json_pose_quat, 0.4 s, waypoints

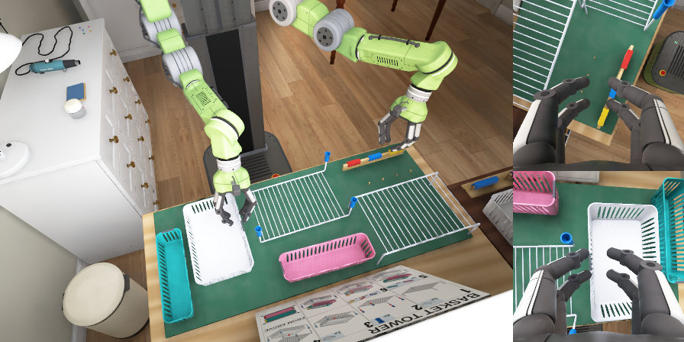R 639 -139 124, 45 -12 -88, -1 -99 13, 23, tips 18 -20 147, 18 20 147, -18 20 147, -18 -19 146. L 557 376 135, 19 -33 -92, -94 -34 -7, 25, tips 19 20 147, 18 -20 146, -18 -20 146, -18 20 147. Base. Camera 1053 -143 870, -58 11 -80, 28 96 -8
{"right": {"position": [0.639, -0.139, 0.124], "rotation": [0.064, 0.971, 0.009, 0.232], "gripper": 0.023, "thumb": [0.018, -0.020, 0.147], "index": [0.018, 0.020, 0.147], "middle": [-0.018, 0.020, 0.147], "ring": [-0.018, -0.019, 0.146]}, "left": {"position": [0.557, 0.376, 0.135], "rotation": [0.081, 0.799, -0.569, 0.178], "gripper": 0.025, "thumb": [0.019, 0.020, 0.147], "index": [0.018, -0.020, 0.146], "middle": [-0.018, -0.020, 0.146], "ring": [-0.018, 0.020, 0.147]}, "base": [0.000, 0.000, 0.000]}

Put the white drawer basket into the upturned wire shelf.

{"right": {"position": [0.641, -0.130, 0.113], "rotation": [0.069, 0.971, 0.016, 0.230], "gripper": 0.024, "ring": [-0.018, -0.020, 0.147]}, "left": {"position": [0.558, 0.376, 0.135], "thumb": [0.019, 0.021, 0.146], "index": [0.018, -0.021, 0.146]}}
